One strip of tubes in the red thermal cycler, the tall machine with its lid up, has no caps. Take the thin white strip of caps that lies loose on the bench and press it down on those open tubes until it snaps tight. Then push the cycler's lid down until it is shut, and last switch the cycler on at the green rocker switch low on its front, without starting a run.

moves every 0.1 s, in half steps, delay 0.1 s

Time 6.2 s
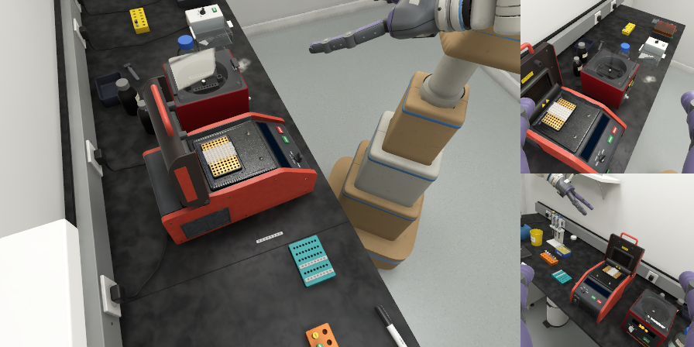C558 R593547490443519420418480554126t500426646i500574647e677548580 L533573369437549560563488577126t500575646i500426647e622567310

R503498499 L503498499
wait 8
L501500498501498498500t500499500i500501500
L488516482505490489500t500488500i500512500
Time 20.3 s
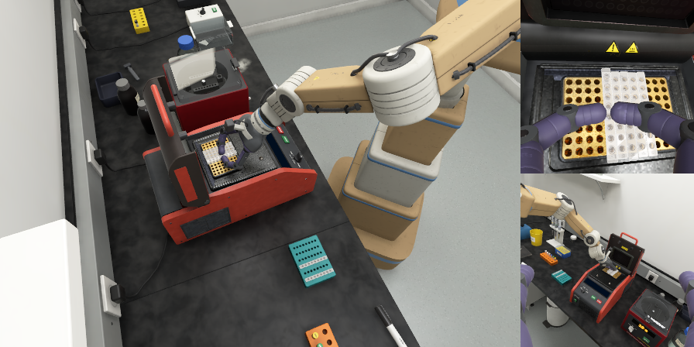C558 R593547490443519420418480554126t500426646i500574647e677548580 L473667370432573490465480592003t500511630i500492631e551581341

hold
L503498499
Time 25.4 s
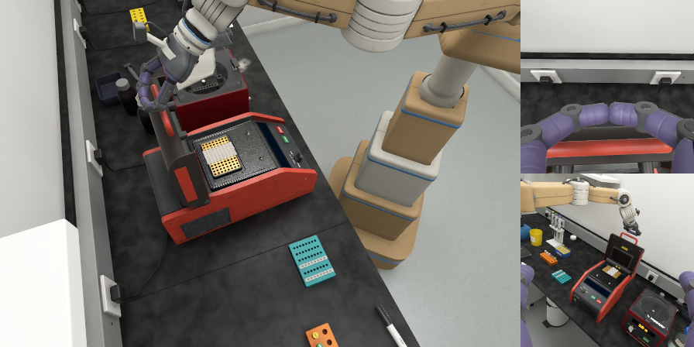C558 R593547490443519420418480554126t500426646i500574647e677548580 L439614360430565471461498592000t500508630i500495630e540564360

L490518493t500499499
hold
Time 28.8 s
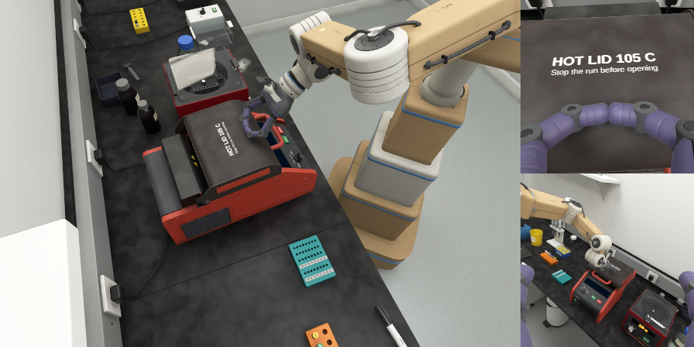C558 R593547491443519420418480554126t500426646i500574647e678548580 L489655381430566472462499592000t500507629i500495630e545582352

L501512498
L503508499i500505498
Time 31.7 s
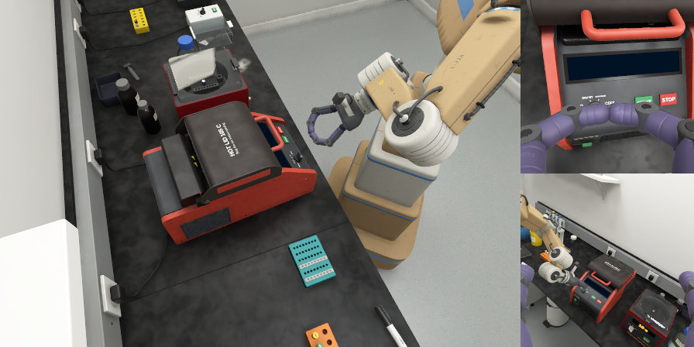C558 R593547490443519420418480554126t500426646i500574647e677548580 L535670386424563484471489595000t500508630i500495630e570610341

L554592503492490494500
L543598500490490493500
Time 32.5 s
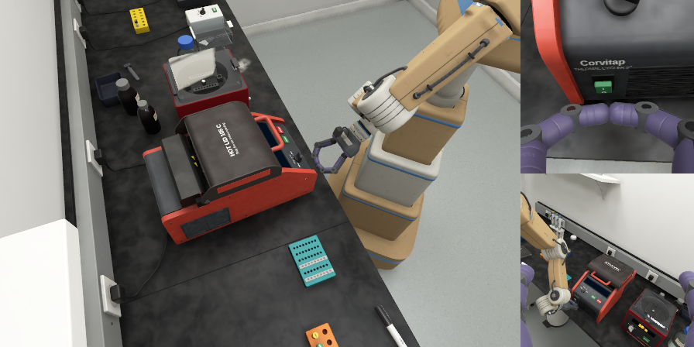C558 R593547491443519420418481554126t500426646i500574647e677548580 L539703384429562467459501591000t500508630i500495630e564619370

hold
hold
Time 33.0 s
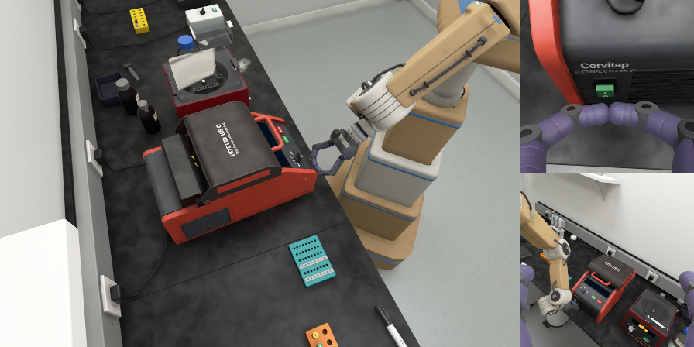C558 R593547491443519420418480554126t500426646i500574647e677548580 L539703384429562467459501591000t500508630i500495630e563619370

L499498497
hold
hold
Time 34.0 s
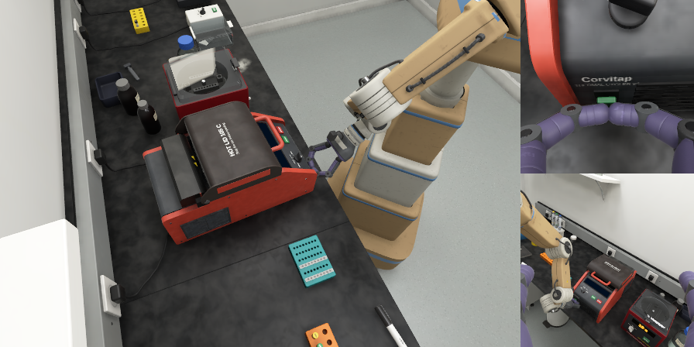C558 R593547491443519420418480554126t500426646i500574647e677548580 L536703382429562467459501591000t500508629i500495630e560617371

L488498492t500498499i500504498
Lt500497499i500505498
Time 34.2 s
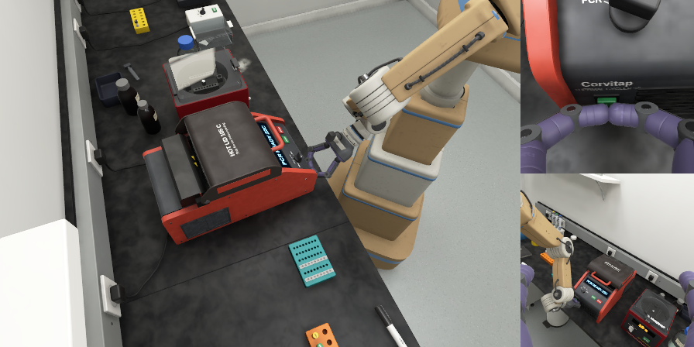C558 R594547491443519420418480554126t500426646i500574647e677548580 L535703382429562468459501591000t500508628i500495629e560616371

hold
L490498493
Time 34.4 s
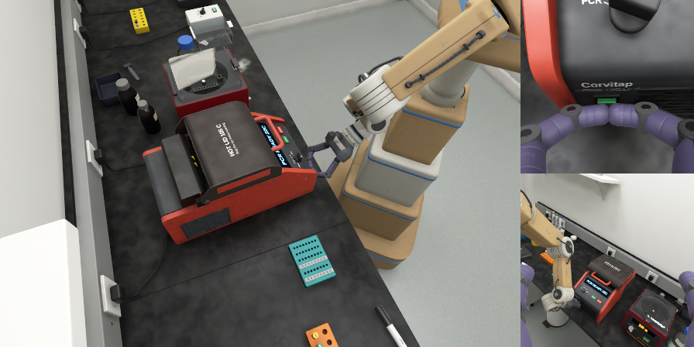C558 R594547491443519420418480554126t500426646i500574647e677548580 L535703382429562467459501591000t500508628i500495629e560616371

L495498494t500498501i500504500
L515492503t500509511i500491511
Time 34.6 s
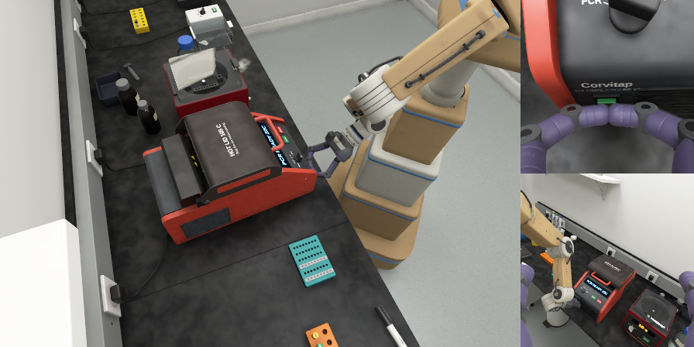C558 R594547491443519420418480554126t500426646i500574647e677548580 L535703382429562468459501591000t500508628i500495629e560616371

L540482513500502500500t500539521i500458521
L554472520503502499500t500560516i500440516
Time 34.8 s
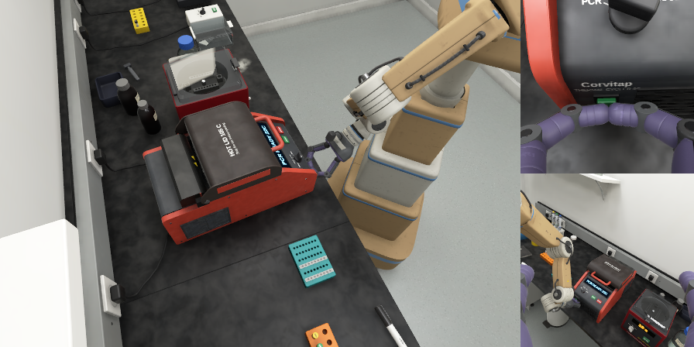C558 R593547491443519420418480554126t500426646i500574647e677548580 L536703382429562467459501591000t500509632i500494632e561617371

L556462521503502499500t500550506i500444505
L548452515504502498500t500527498i500466497
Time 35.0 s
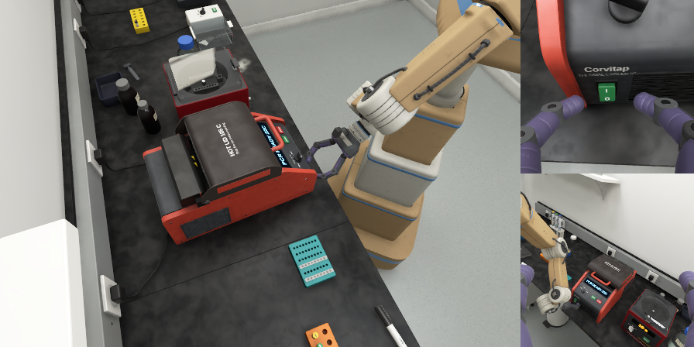C558 R593547491443519420418481554126t500426646i500574647e677548580 L542699385429563468460500591090t500556650i500449651e569622363

L535444512505502496500t500512497
L526436508507504493500
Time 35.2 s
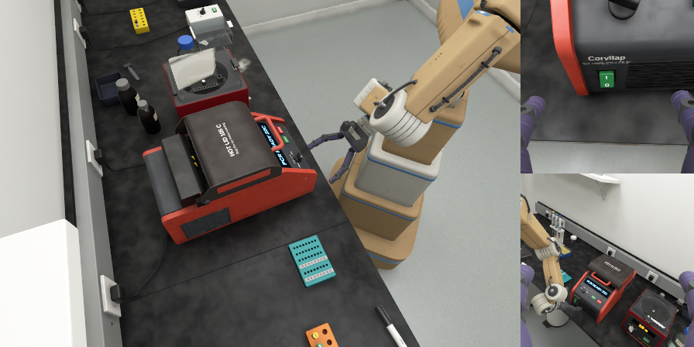C558 R593547491443519420418480554126t500426646i500574647e677548580 L546696386430564469460500592122t500569648i500431648e572622360

L520436506507504493500
L511458502505504496500
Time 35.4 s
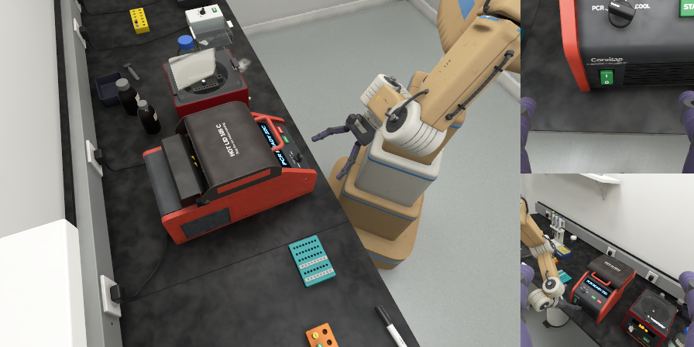C558 R593547491443519420418480554126t500426646i500574647e677548580 L549690388431567471461499592126t500574646i500426647e576622353

L504482501
L501494498500500500500
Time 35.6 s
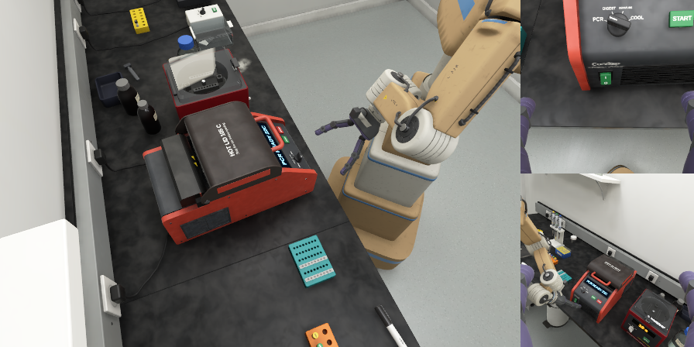C558 R593547491443519420418480554126t500426646i500574647e677548580 L550685388432569474462498592126t500575646i500426647e579621349

hold
hold
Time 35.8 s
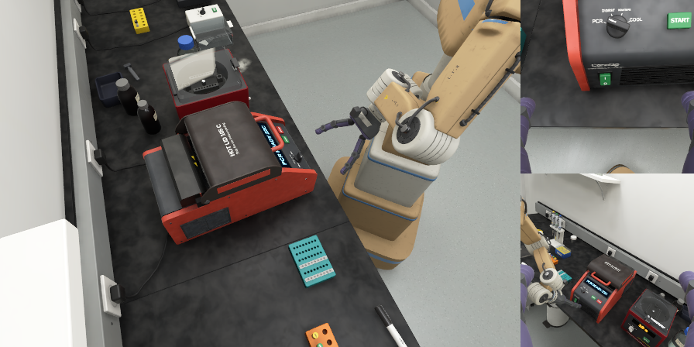C558 R593547491443519420418480554126t500426646i500574647e677548580 L550685388432569474462498592126t500575646i500426647e579621349

hold
hold
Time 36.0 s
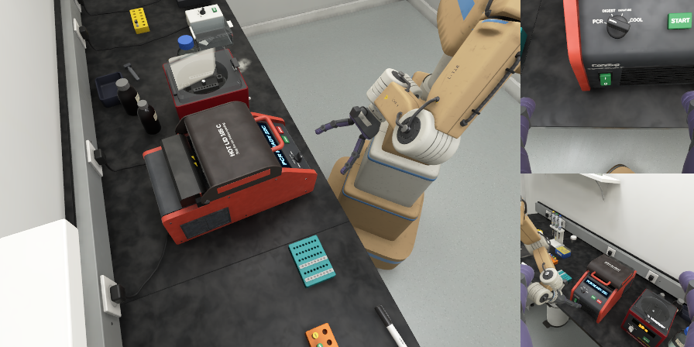C558 R593547491443519420418480554126t500426646i500574647e677548580 L550685388433569474462498592126t500575646i500426647e579621349

hold
hold
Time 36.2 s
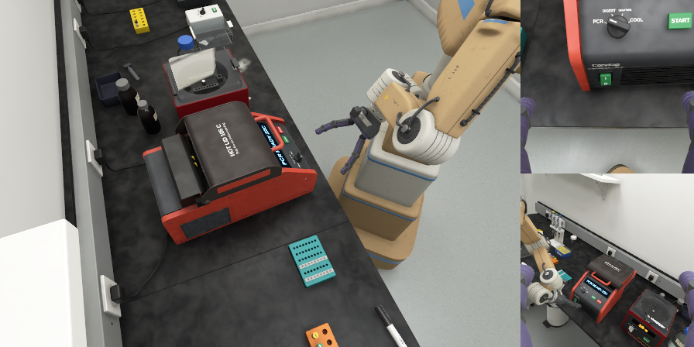C558 R593547491443519420418480554126t500426646i500574647e677548580 L550685388432569474462498592126t500575646i500426647e579621349

hold
hold
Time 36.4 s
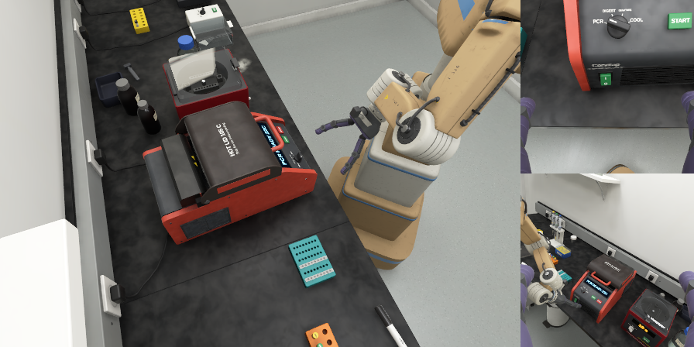C558 R593547491443519420418480554126t500426646i500574647e677548580 L550685388432569474462498592126t500575646i500426647e579621349

hold
hold
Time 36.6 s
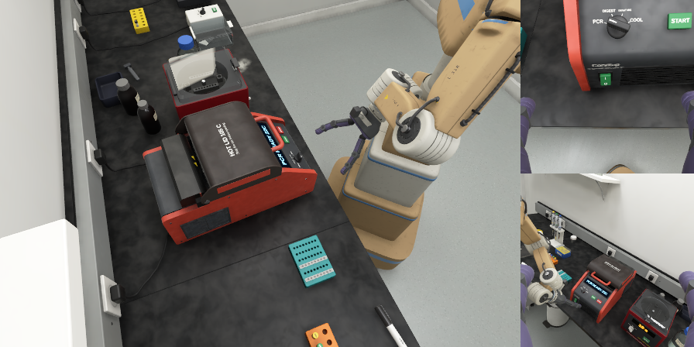C558 R593547491443519420418480554126t500426646i500574647e677548580 L550685388432569474462498592126t500575646i500426647e579621349

done
